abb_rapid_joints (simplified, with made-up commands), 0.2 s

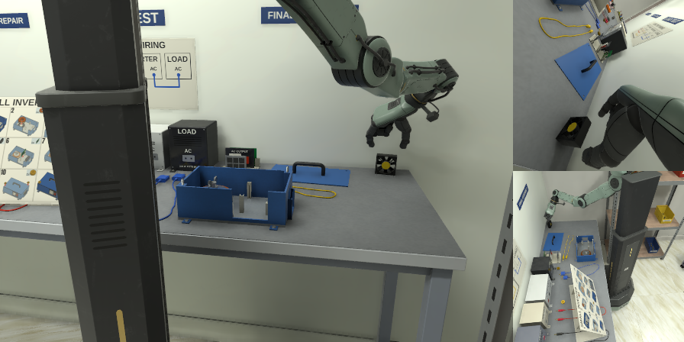R joints -24 45 44 45 -87 -133, 642 413 100, 31 39 -86, -82 57 -3, 48, tips 19 10 149, 19 102 150, 7 52 90, -13 48 79. Torso joints 699. Base. Camera -46 -611 381, 24 92 -30, 97 -25 0
MoveAbsJ [-23.9,45.5,43.7,44.7,-86.8,-133.5], v10, fine, tool0;
g_MoveTo 48.5;
Set_thumb [19.3,9.7,148.6];
Set_index [19.5,102.4,150.1];
Set_middle [7.4,52.2,89.7];
Set_ring [-13.2,48.2,79.4];
Set_torso [698.6];
Set_base [0.0,0.0,0.0];

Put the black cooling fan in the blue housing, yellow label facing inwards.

MoveAbsJ [-23.9,45.5,43.5,44.7,-86.7,-133.5], v10, fine, tool0;
g_MoveTo 48.1;
Set_thumb [19.2,10.3,148.6];
Set_index [19.5,102.6,150.1];
Set_middle [7.4,52.2,89.8];
Set_ring [-13.3,48.2,79.5];
Set_base [0.1,0.0,0.0];
